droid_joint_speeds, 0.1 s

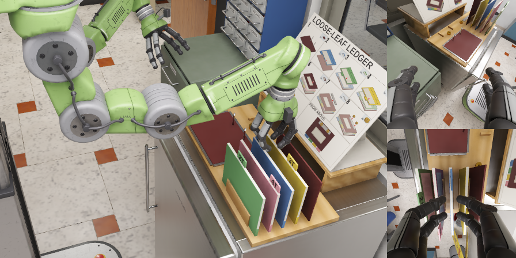R joints 4 12 55 49 66 -155 62, 575 -231 218, 0 0 -100, 100 0 0, 19, tips 18 -17 147, 18 17 147, -18 17 147, -18 -17 147. L joints 39 2 24 85 110 -147 79, 488 300 173, 35 -63 -69, -81 -58 12, 126, tips 18 74 147, 18 -74 147, -18 -74 147, -18 74 147. Torso joints 834. Base. Camera 27 -980 1015, 31 70 -65, 93 -36 5

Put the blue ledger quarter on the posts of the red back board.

[0.00, 0.00, -0.24, 0.17, -0.17, 0.19, -0.17, 0.89, 0.000, 0.020, -0.010, 0.000, -0.030, -0.010, 0.000, -0.030, -0.010, 0.000, 0.039, -0.012, 0.00, 0.00, 0.00, 0.00, 0.00, 0.00, 0.00, 0.00, 0.000, 0.000, 0.000, 0.000, 0.000, 0.000, 0.000, 0.000, 0.000, 0.000, 0.000, 0.000, 0.000, 0.000, 0.000, 0.00]
